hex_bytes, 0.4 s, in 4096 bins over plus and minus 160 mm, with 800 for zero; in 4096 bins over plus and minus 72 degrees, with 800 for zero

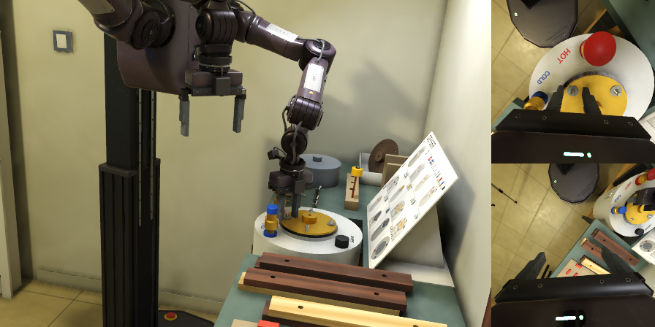R -54 272 1044, 0 100 -1, 88 1 48, 110. L 150 558 1270, 0 100 0, 88 0 47, 36. Base. Camera 1430, 2 31 95, 100 -6 0

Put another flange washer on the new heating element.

8008008008008008000007FF8007C7800800800A83800800800
